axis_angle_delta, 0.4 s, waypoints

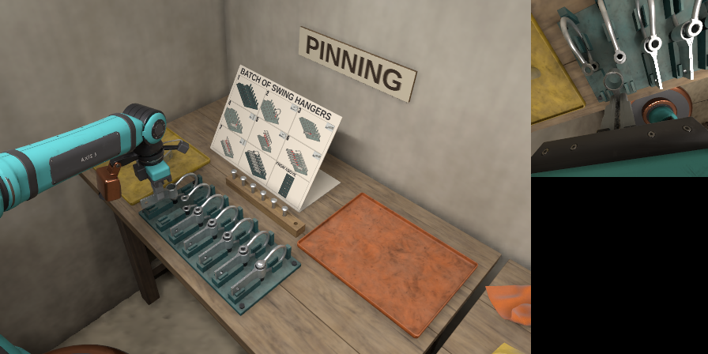R 483 233 114, 0 0 -100, 4 -100 0, 4. Base. Camera 258 -609 900, 42 62 -66, 83 -56 0

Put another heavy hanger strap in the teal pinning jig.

position: -1.3 -2.5 -3.6; rotation: -0.07 0.05 1.00 7.1; gripper: 0.0
